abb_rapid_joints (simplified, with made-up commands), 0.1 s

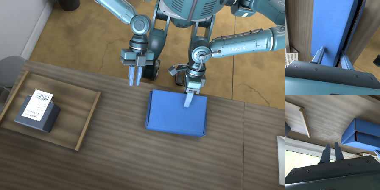R joints 132 45 -125 126 -114 62 57, 495 -173 148, 69 2 -73, -37 87 -33, 16. L joints 116 19 -113 106 79 -69 3, 502 42 93, 51 2 -86, -86 -6 -51, 49. Torso joints 241. Base. Camera 799 -95 828, -35 -5 -93, -19 98 2
T_ROB_R: MoveAbsJ [132.1,45.2,-124.7,125.9,-113.5,61.6,57.2], v10, fine, tool0;
T_ROB_R: g_MoveTo 15.5;
T_ROB_L: MoveAbsJ [116.4,19.1,-113.0,106.1,79.1,-69.4,3.2], v10, fine, tool0;
T_ROB_L: g_MoveTo 48.7;
Set_torso [241.2];
Set_base [0.0,0.0,0.0];

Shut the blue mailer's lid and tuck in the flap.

T_ROB_R: MoveAbsJ [129.7,54.9,-124.8,128.0,-120.8,63.5,43.8], v400, fine, tool0;
T_ROB_R: g_MoveTo 20.6;
T_ROB_L: MoveAbsJ [114.9,19.4,-111.1,101.6,88.1,-70.9,-5.0], v200, fine, tool0;
T_ROB_L: g_MoveTo 57.4;
Set_torso [243.1];
Set_base [0.2,0.0,0.0];
